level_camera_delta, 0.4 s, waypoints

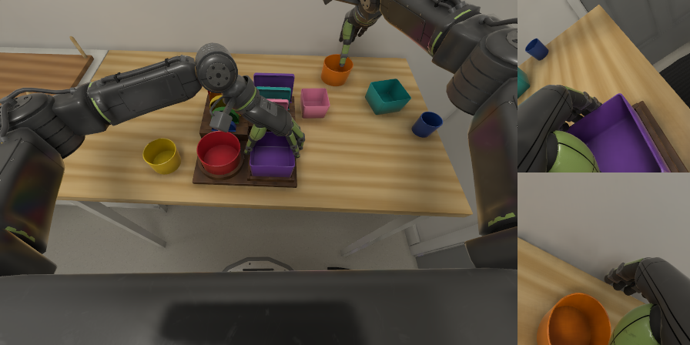R 252 409 647, 0 100 1, 20 -1 98, 96, tips 15 -12 123, 21 106 124, 4 107 125, -12 107 121, -28 104 102. L 31 438 300, 0 100 -9, -100 0 5, 96, tips 15 11 123, 20 -105 124, 4 -103 125, -12 -103 122, -28 -96 106. Base. Head -1 61. Camera 508, 0 87 49, 100 0 0

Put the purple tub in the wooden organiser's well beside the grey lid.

R500500500t500500500m500500500r500500500l500500500 L500504500t500502499i500497498m500498500r500498500l500498499 B500500500 E501500
